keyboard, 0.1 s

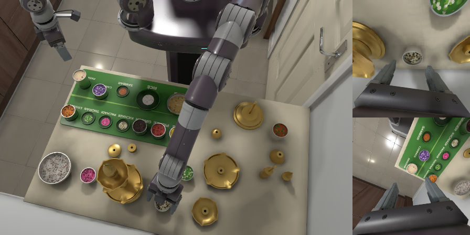R -401 758 593, -1 100 0, 43 1 -90, 70. L -61 938 97, -19 92 -35, 88 0 -47, 78. Base. Camera 1007, -1 92 40, 100 1 0

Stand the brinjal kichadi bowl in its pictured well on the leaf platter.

-
